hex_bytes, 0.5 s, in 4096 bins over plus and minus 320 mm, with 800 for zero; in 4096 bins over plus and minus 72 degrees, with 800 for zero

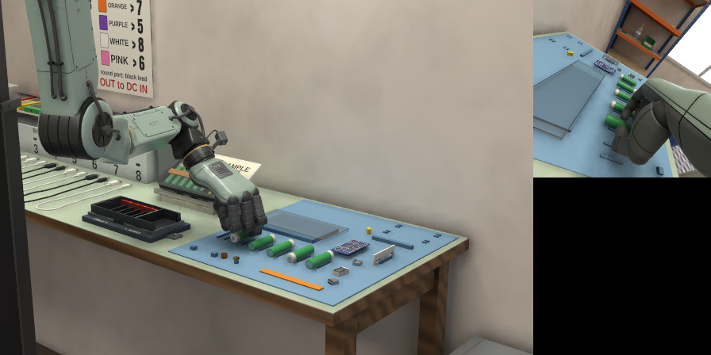R -45 584 1603, 16 99 0, 68 -11 -72, 4, tips 22 39 129, 24 70 131, 8 53 85, -13 49 75. Camera 596, 0 28 96, 100 0 0

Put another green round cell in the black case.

7BD7126E98C881446FFFF8008008008008008008008017D78008097E4
